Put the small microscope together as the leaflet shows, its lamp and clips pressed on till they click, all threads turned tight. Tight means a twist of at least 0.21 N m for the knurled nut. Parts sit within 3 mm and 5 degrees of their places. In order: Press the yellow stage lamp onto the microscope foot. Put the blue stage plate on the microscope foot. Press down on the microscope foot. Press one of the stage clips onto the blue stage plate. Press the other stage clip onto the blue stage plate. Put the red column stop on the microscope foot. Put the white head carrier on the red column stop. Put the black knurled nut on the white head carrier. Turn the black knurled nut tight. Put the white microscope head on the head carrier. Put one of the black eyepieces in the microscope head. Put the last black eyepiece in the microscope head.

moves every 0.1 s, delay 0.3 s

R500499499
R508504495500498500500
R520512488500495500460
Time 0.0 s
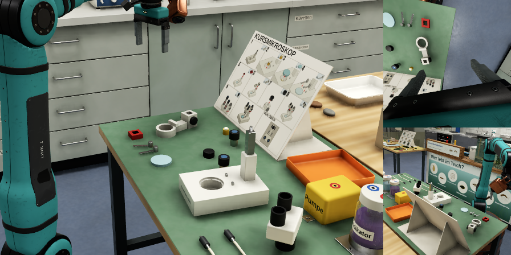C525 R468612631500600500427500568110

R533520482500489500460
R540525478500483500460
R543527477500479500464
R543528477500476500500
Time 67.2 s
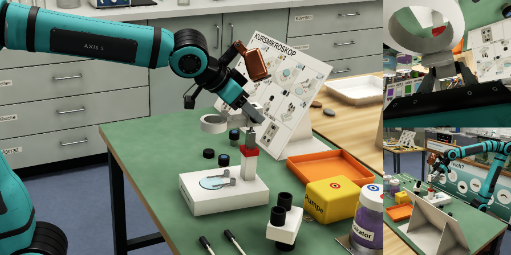C525 R538618516569569521471500596056

R500504499
R500506499
R499506500
R499506500
R498506500
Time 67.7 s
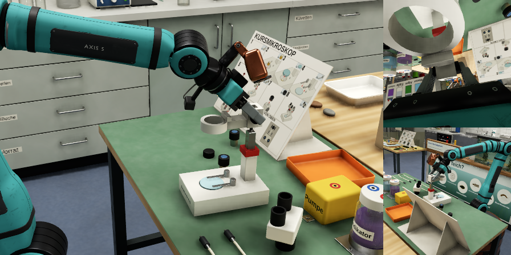C525 R539619516569569521471500596056

R499506499
R499506499
R499506499
R499506499
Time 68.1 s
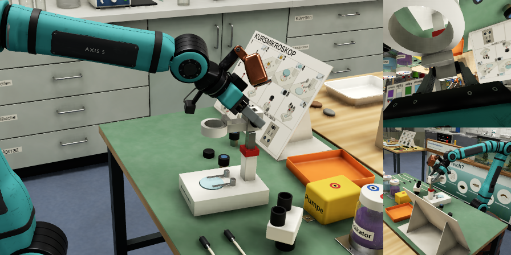C525 R539621516569569521471500596056

R499506500
R499506499
R499506499
R499506499
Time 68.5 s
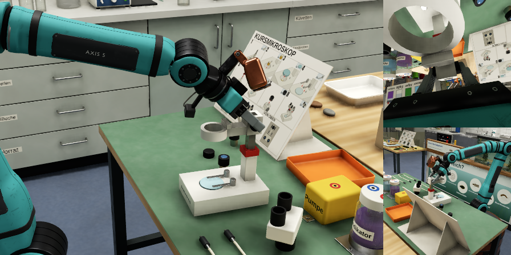C525 R539624516569569521471500596056

R499506499
R499506499
R499506499
R499506499
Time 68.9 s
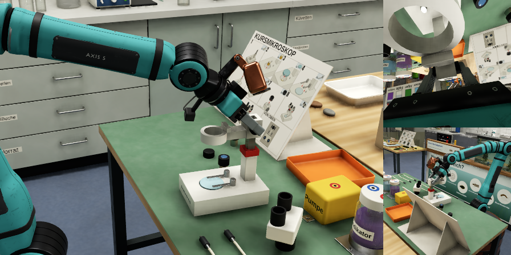C525 R539626516569569521471500596056

R499506499
R499505499
R499505499
R499506499
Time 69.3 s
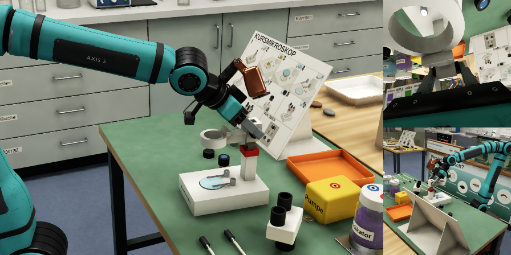C525 R539628516569569521471500596056

R499506499
R499506500
R499506499
R499506499
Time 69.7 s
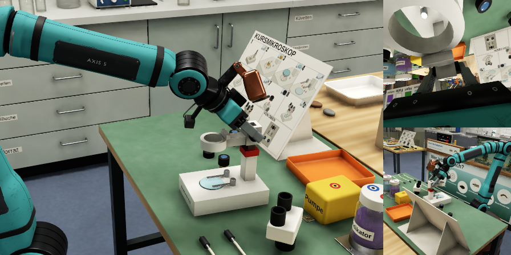C525 R539631516569569521471500596056

R499506499
R499505499
hold
hold
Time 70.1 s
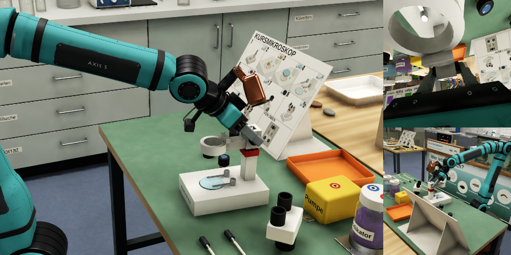C525 R539633516569569521471500596056

hold
R499498499
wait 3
R499499499500500500514
hold
hold
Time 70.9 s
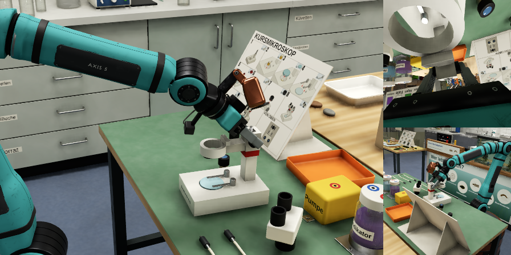C525 R538634516569569521471500596056

hold
R495495499
R484485495
R473475494
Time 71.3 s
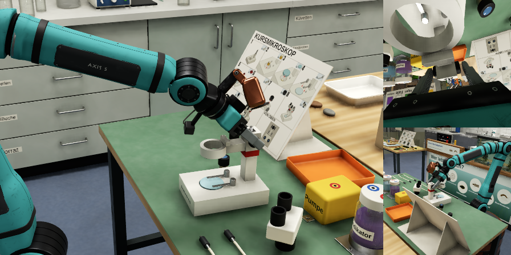C525 R538634516569569521471500596070

R466469497499499502500
R465472507498498505500
R468483525496496511500
R471496540494494517500
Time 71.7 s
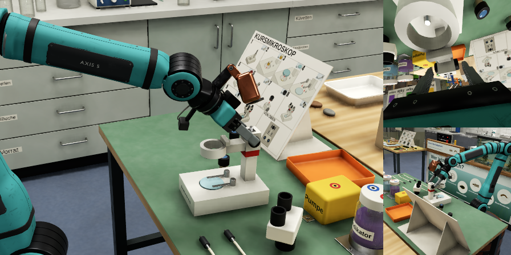C525 R532628515569570521471500596070

R475509551493493521500
R479520556492492523488
R483528557491492523500
R485534556490491523500
